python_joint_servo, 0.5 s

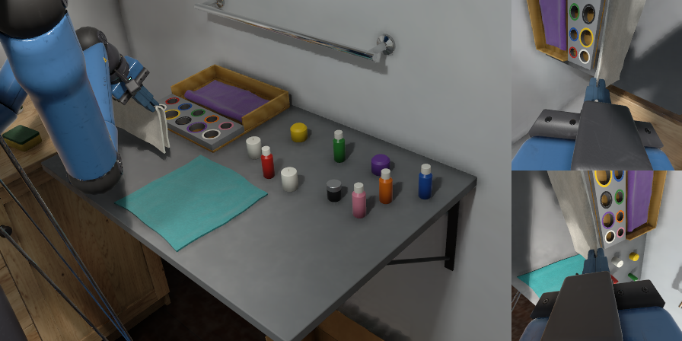R joints -50 9 109 -24 -99 -43, 441 75 162, 49 -4 -87, 87 -8 49, 4. L joints 12 -9 129 9 -92 -105, 458 265 162, 49 -5 -87, -86 8 -50, 4. Torso joints 747. Base. Camera -323 -1035 846, 57 59 -57, 65 -75 -12
right.servo_j([-0.872, 0.161, 1.901, -0.421, -1.731, -0.746])
right.gripper.move(0.004)
left.servo_j([0.218, -0.151, 2.255, 0.151, -1.605, -1.837])
left.gripper.move(0.004)
torso.move(0.747)
base.move(0.000, 0.000, 0.000)

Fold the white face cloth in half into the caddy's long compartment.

right.servo_j([-0.733, 0.235, 1.754, -0.467, -1.504, -0.833])
right.gripper.move(0.000)
left.servo_j([0.135, -0.005, 2.051, 0.145, -1.391, -1.775])
left.gripper.move(0.000)
